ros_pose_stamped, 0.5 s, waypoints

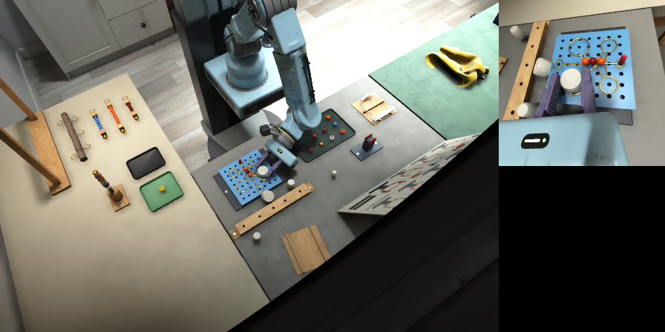R 493 -211 44, 16 -90 -40, -98 -18 2, 32. Camera 955 -460 900, -48 22 -85, 52 85 -7
pose: {position: {x: 0.4928, y: -0.2108, z: 0.0440}, orientation: {x: 0.646, y: -0.532, z: 0.415, w: 0.357}}
gripper: {position: 0.0321}

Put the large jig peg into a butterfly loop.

pose: {position: {x: 0.4923, y: -0.2107, z: 0.0415}, orientation: {x: 0.646, y: -0.533, z: 0.415, w: 0.356}}
gripper: {position: 0.0474}
